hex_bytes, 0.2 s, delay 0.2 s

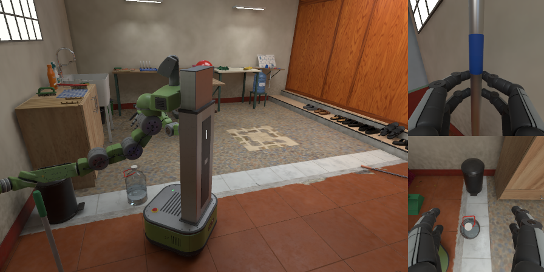R -555 634 1734, -63 74 -23, -34 0 94, 126, tips 18 -74 147, 18 74 147, -18 74 147, -18 -74 147. L -943 577 695, -56 -15 -81, -82 17 54, 14, tips 18 15 146, 18 -15 146, -18 -15 146, -18 16 145. Base. Camera 1347, 1 39 92, 100 -2 0

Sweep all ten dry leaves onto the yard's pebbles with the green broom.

80080080080080080000080080080080080080080080080080080080074886D79C800800800FFA800800800800800800800800800800800800800800800
